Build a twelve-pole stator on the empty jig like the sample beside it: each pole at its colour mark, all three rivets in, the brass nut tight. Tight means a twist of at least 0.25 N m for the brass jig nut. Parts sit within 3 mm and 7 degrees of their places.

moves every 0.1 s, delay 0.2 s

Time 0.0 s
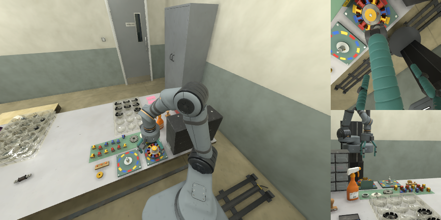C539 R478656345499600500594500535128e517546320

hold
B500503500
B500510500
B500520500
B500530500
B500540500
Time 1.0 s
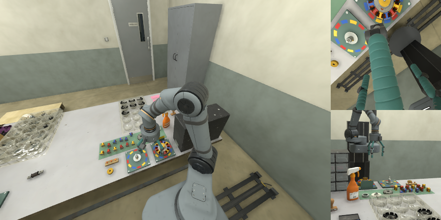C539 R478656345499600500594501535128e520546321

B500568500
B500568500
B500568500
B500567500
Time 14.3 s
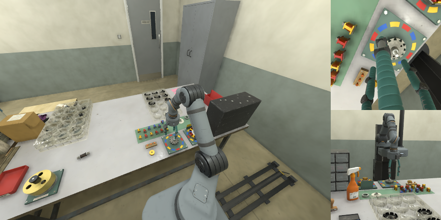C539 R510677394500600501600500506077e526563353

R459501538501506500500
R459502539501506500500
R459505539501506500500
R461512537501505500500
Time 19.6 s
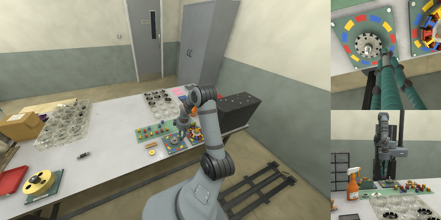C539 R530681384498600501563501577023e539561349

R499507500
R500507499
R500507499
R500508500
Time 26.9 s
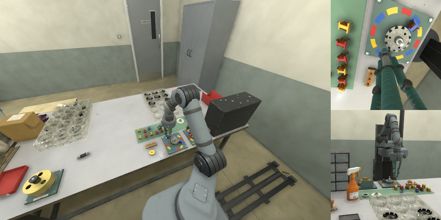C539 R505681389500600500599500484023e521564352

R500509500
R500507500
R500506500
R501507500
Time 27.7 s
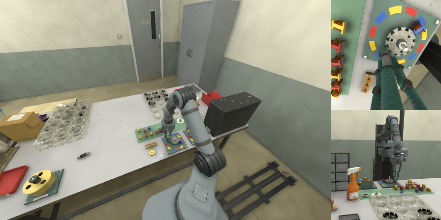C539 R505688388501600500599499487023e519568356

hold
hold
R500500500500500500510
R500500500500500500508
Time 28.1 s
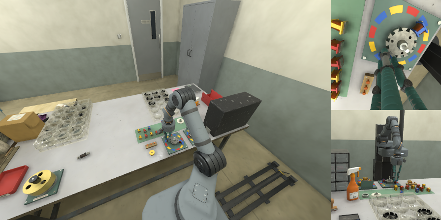C539 R505689388501600500599499488023e519569356

hold
hold
R498496501
R495489502
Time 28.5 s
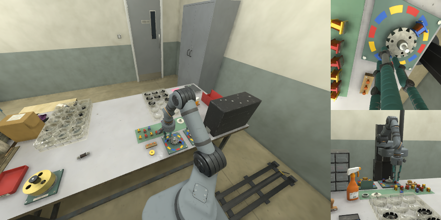C539 R505689388501600500599499488031e519569356

R484487504500500500505
R467492508500499500500
R454498511
R448503513500499500500
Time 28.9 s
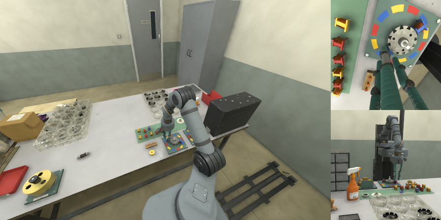C539 R502686389501600500599499488031e517567355

R447504514
R447504513501499501500
R448504513
R450504513501499501500
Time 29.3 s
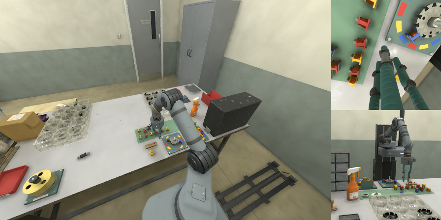C539 R481686395501600500599499489036e503573358

R457503511
R469502508501499500500
R482501505
hold
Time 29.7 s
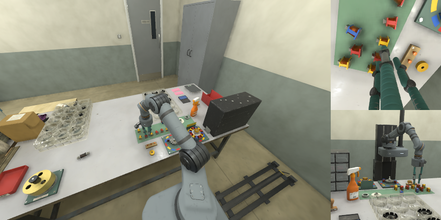C539 R461687400500600500600500490036e489581361

hold
R500500500500500501500
hold
hold
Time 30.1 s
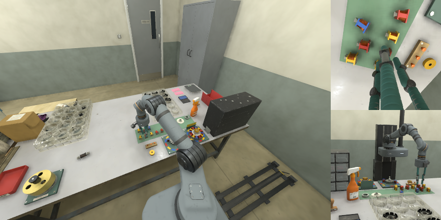C539 R456688402501600501600499491036e485583361

R500504500
R500507500
R500509500
R500509500
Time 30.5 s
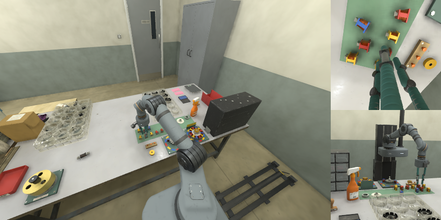C539 R456688402500600501600500491036e485583362

R500506500
hold
hold
R500500500500500500464
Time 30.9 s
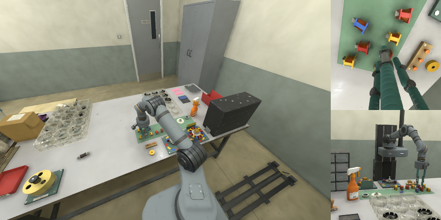C539 R456692401500600500600500491036e485585362

hold
hold
hold
hold
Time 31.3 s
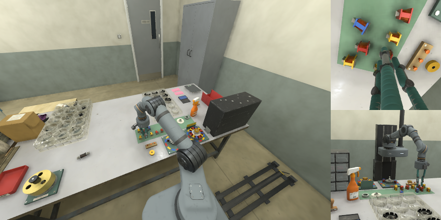C539 R456692402500600500600500491025e485585362

hold
R500498500e503502499
R500492500
R502483500
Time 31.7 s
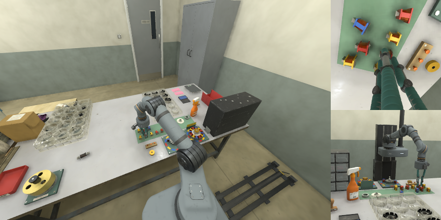C539 R456692401500600500600500491023e485585362

R505472498
R512466495500501500500
R527475490
R541488484499502500500
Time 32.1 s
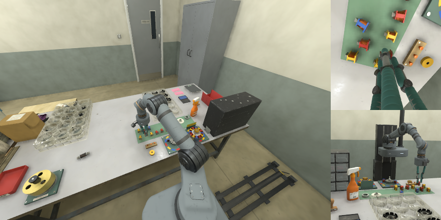C539 R457683401500600501600500491023e488581360

R547498482
R548500482
R547501481499501499500
R547501481499502499500
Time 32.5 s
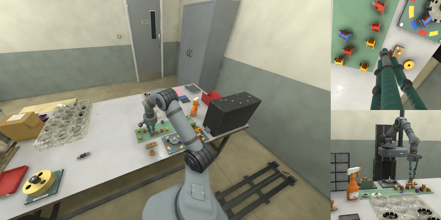C539 R474678394499600501599501489023e499570356

R548502481
R548502481500501500500
R547501482500502500500
R548501482
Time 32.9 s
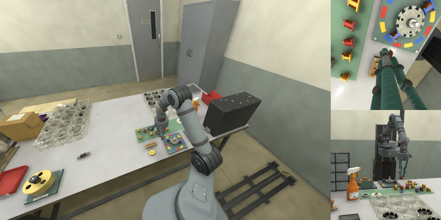C539 R494679386500600501599500487023e513564351

R546501482
R541501484499501500500
R531501488
R521501491499501499500
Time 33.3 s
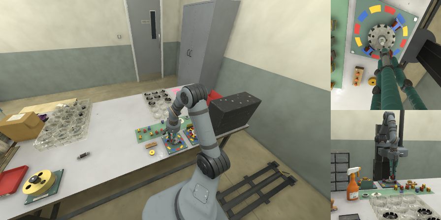C539 R514680378499600501599501485023e527559346

R510500496
hold
R500500500
R500500500
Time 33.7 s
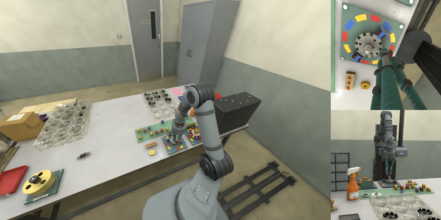C539 R522680375500600501599500484023e533557344

R500500500
R500503500500501501500
R500506500500503501500
R500509500
R499510500
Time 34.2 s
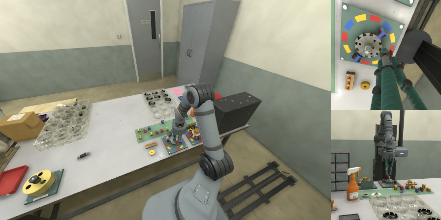C539 R522681375500600501599500484023e533558344

R499509500
R500507500
R500506500
R500507500
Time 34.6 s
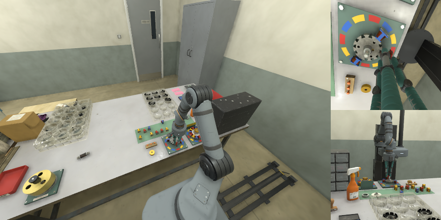C539 R522685375499600500598501481023e532560347

R500508500
R500509500500501500500
hold
hold
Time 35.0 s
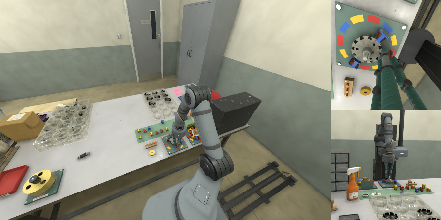C539 R522688375499600501598501481023e531563349

hold
hold
R500500500500500500510
R500500500500500500508
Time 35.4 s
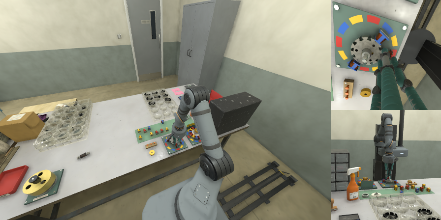C539 R522689375499600501598501481023e531563350

hold
hold
R500499500
R500493500
R499484500
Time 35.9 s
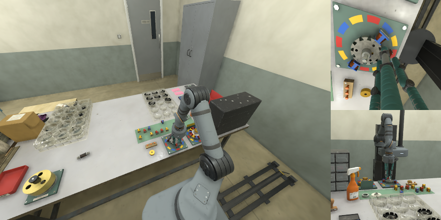C539 R522689375499600501598501481031e531563350

R493474502
R484470504500501500505
R469479509500503500500e486494493
R457492512500504499500e474505503
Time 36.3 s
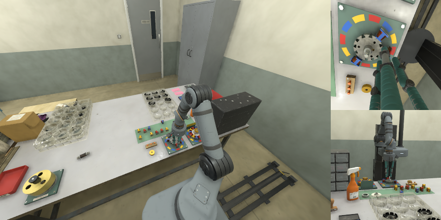C539 R520683375499600501598501481031e532559346

R451499514499504499500
R449500514500504500500
R450500514500504500500
R450500514500504500500
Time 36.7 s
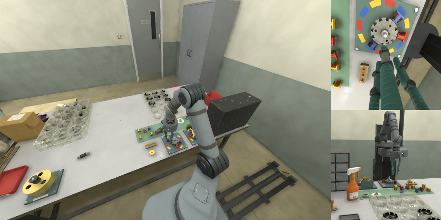C539 R504677380500600500597500476036e522559346

R451501514501504500500
R451501514501504501500
R450500514501504501500
R450501514501504500500
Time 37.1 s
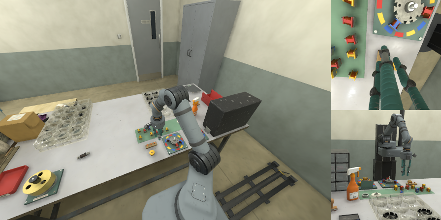C539 R483677386500600500595500470036e507564350

R451505513501504500500
R452509513501503500500
R458516512501503501500
R464522511
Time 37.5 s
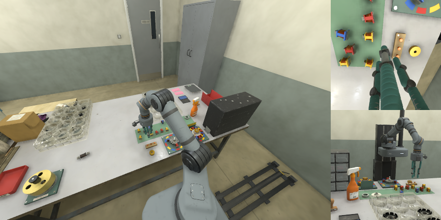C539 R462678392500600500593500464036e492571355

R474521508501501501500
R483515505
R492507503
hold
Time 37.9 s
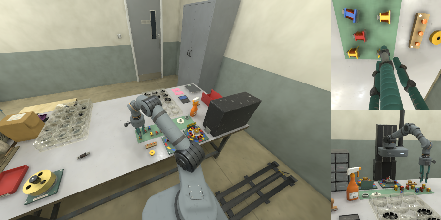C539 R446686397500600500592500461036e478584359

hold
R500500500500501500500
hold
R500500500500500500500
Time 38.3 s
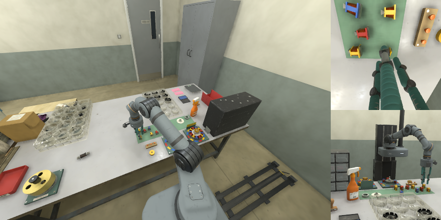C539 R444687398500600501592501461036e478585359

hold
R500504500
R500508500
R500510500
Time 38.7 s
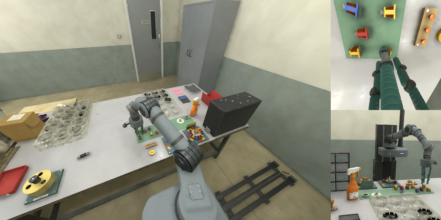C539 R444687398500600501592500461036e478585359

R500509500
R500505500
hold
hold
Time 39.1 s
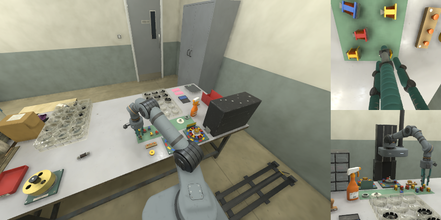C539 R444691398500600501592500461036e477587360

R500500500500499500464
hold
hold
hold
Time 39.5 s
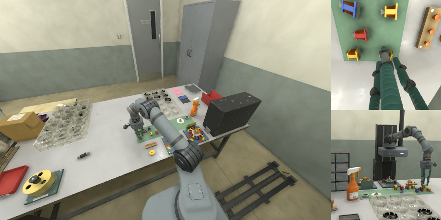C539 R444692398500600501592500461032e477587360

hold
hold
R500498500
R500491500
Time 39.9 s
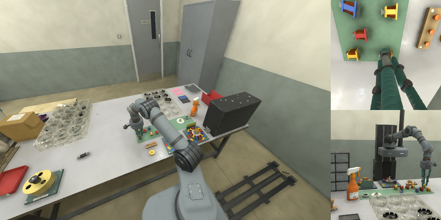C539 R444692398500600501592500462023e477587360

R502481500500501500500
R509470497500503500500
R519466494499507500500
R535476490499512500500
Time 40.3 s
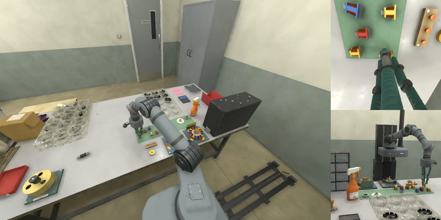C539 R445686397500600501592501461023e478584359

R548491486499517500500e537475492
R554500483499519500500e540480492
R554501483499519500500e538482492
R553501483499519499500e535483492
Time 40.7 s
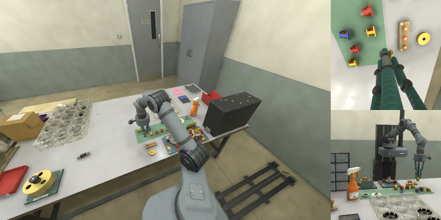C539 R461678392499600501582501443023e490573355

R553502484499519499500e535485492
R554502484500519499500
R554502484500518500500
R551501484499518500500
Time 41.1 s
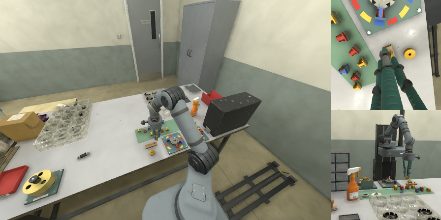C539 R487679384500600501560501420023e510563350

R547501486499517500500
R537501489499513499500
R526501492499509499500
R513500496
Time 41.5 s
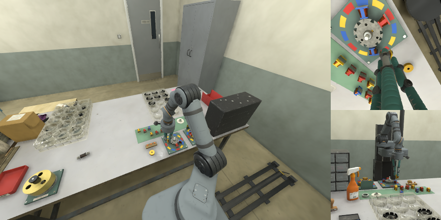C539 R505680378499600501541501409023e520560347

hold
hold
hold
R499503500501501500500
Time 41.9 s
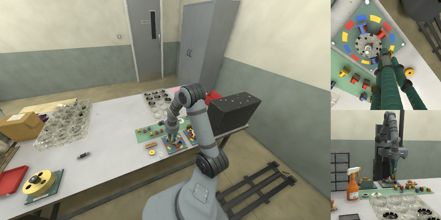C539 R510680377500600500536500407023e525559346

R499506500501502500500
R499509500
R500510500
R500509500
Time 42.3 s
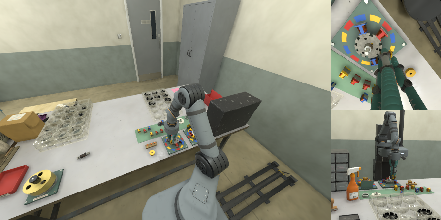C539 R509682377500600501534501406023e524559346

R500507500
R500507500
R500507500
R500508500501501501500
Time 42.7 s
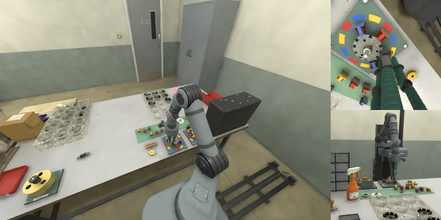C539 R509686377500600501534501406023e523562349

R500508500
R501506500500500500500
hold
hold
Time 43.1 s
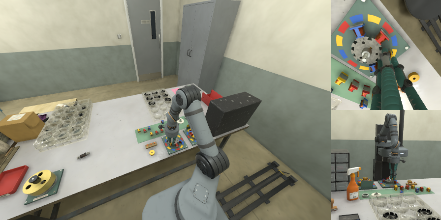C539 R509689377499600502533502406023e522564350

R500500500500500500510
R500500500500500500508
hold
hold
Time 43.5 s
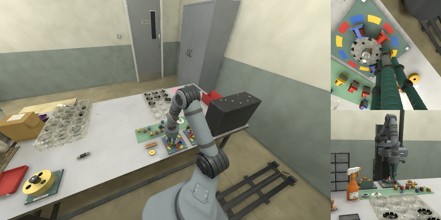C539 R509689377499600502533502406027e522564351

R499498500
R497492502500498500500
R492487505500494500505
R479489514500484500500
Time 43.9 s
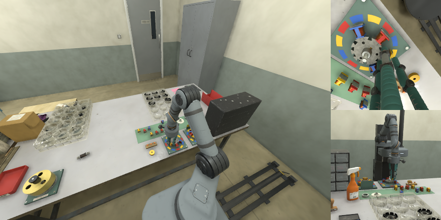C539 R509689377499600501534502406031e522564351

R466495524500473499500
R458501529500468499500
R455504530500466499500
R455504531500465500500
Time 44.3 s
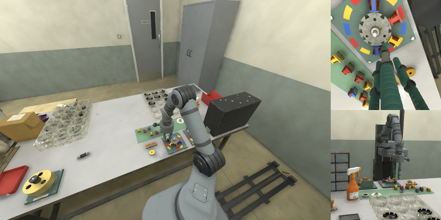C539 R499685385500600501559501419036e517564352

R455504531500464500500
R456504530500466500500
R459504528501468500500
R468502522501475501500
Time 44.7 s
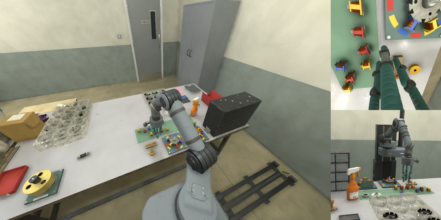C539 R480687398500600500591500459036e504573359

R479501515501483501500
R490500508501492501500
hold
R500500501
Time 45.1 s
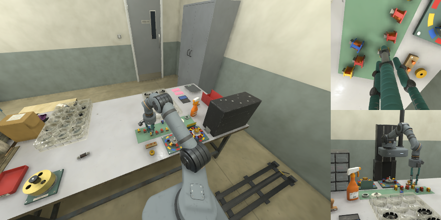C539 R468687406500600500600500491036e494582364

R500500500500500500500
R500500500
hold
hold
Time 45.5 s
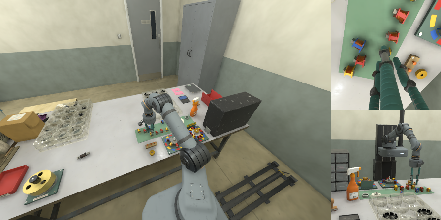C539 R468687406500600500600500491036e494582364

hold
R500504500
R500508500
R500510500
R500509500
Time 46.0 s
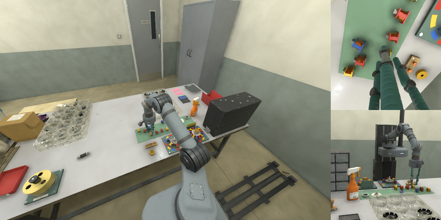C539 R468689407500600500600500491036e494583365

hold
R499502500501499500464
R500500500
R500500500500500500500
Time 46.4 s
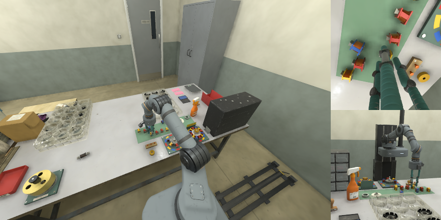C539 R468692407500600500600500492036e493585365

hold
hold
hold
R500499500
